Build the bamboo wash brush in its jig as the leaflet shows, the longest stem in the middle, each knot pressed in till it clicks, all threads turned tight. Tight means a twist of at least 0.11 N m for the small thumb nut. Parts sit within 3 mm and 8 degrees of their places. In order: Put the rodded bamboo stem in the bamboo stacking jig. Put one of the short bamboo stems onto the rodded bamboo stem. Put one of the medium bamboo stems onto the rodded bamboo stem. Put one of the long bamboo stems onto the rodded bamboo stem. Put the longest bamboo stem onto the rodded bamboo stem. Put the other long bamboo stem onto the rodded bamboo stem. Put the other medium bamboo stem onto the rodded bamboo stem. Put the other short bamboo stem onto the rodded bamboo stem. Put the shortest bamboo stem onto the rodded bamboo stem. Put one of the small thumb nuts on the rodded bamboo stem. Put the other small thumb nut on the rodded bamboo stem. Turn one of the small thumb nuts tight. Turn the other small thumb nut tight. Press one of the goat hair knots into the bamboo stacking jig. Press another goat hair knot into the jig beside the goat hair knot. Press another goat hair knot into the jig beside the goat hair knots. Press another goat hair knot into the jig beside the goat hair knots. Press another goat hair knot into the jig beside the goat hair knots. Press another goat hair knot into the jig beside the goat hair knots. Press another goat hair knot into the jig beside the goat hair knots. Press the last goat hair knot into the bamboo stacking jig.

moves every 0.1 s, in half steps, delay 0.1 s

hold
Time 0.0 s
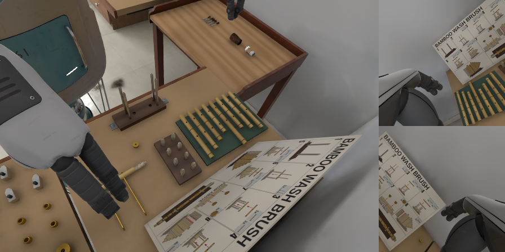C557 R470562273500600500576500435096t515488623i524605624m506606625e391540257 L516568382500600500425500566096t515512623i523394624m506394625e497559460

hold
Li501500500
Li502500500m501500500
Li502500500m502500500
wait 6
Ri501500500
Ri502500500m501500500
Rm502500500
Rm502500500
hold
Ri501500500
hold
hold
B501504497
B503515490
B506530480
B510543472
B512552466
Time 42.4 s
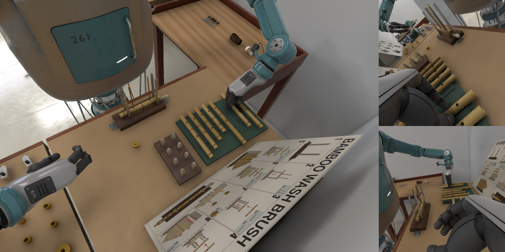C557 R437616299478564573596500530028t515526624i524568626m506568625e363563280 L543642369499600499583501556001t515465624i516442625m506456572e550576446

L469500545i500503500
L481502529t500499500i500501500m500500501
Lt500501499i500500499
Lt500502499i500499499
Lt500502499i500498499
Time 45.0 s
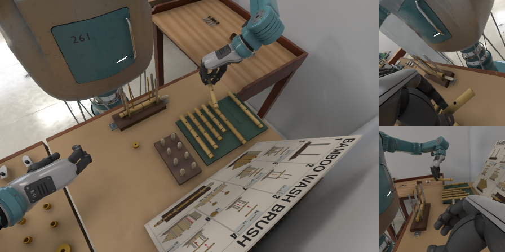C557 R437616299478565573596500530028t515526624i524568626m506568625e363563280 L516620369499600500600501507002t515465623i516442624m507455563e553575433

L384446471500578500500e491510350
L384446471501578502500e472500339
L388452473501574502500e456492341
L397462475500566500500
L416480478500550500500
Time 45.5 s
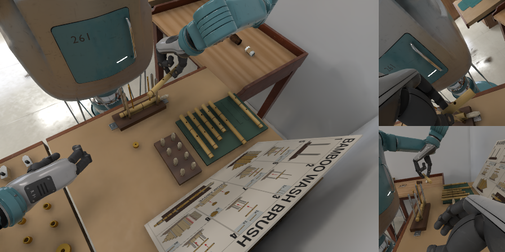C557 R437616299478564573596500530028t515526624i524568626m506568625e363563280 L486606361499600501580501440002t515465623i516442624m507455563e545574392

L434496484501534502500
L446508488501522502500
L456512488498516501500
L472510493498510501500
hold
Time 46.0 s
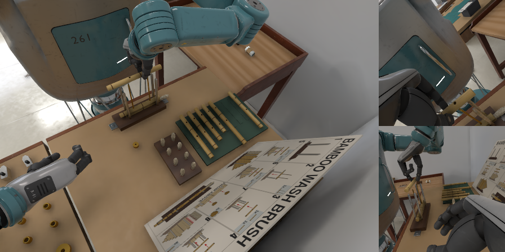C557 R437616299478565573596500530028t515526624i524568626m506568625e363563280 L470606357499600501561501421002t515465623i516442624m507455563e535575377

hold
hold
L501504502498494501500
L502510503497490502500
L504512502497492502500
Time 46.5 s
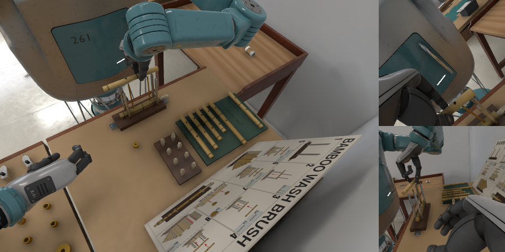C557 R436616299478565573596500530028t515526624i524568626m506568625e363563280 L470607357499600500563501422002t515465623i516442624m507455563e536576379

L501510502
L500512500
L500516500
L500522500
L500530500
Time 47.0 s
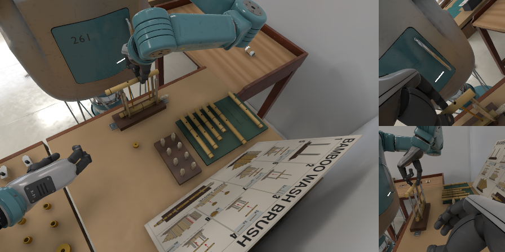C557 R437616299478565573596500530028t515526624i524568626m506568625e363563280 L470611357498600499564501424002t515465623i516442624m507455563e536579380

L500548500e499518508
L500564500
L500574500
L500576500
L500564500
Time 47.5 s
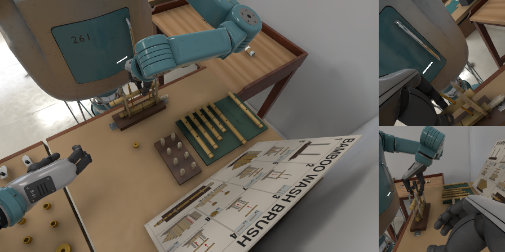C557 R437616299478565573596500530028t515526624i524568626m506568625e363563280 L470626357498600500564501424002t515465623i516442624m507455563e535587383

L500546500
L500524500
L500508500
hold
hold
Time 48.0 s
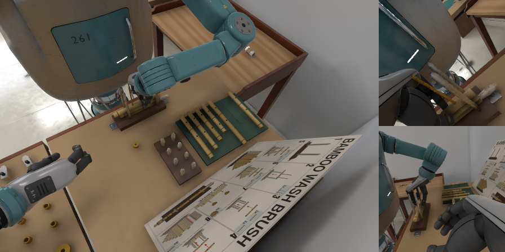C557 R437616299478565573596500530028t515526624i524568626m506568625e363563280 L470635357498600499565501424002t515465623i516442624m507455563e534590385

hold
Lt501493498i501506498
Lt500499500i500501500
Lt500501500i500499500
Lt500502500i500499500
Lt500502500i500498500
Lt500503500i500497500
Lt500502500
Lt501503500i500498500m500499503
Li500498500m500500505
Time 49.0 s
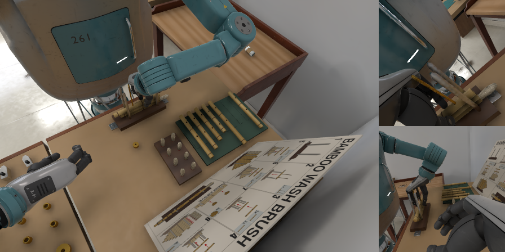C557 R437616299478565573596500530028t515526624i524568626m506568625e363563280 L470635357498600499565501424009t514470624i516437625m507455563e534590385

Li499497501m500503506
L500482500t500502501i499497501m499501506
L500450500m499499504
L500420500t500502500i500499500m500499503
L500402500t500501500m500500502e507446480
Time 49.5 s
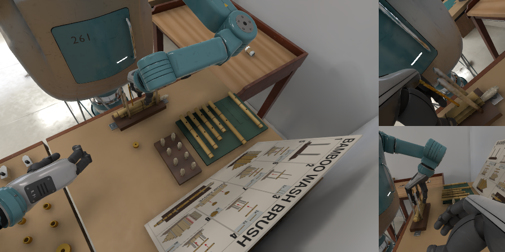C557 R437616299478565573596500530028t515526624i524568626m506568625e363563280 L470628357498600499565501424013t515473625i515433626m506456571e535586383

L511404502502492499500m500500502
L535420504502478499500m500500502
L569450509503458500500t500494500i500506500
L603484511501436502500
L620508513500426500500t500498500i500502500
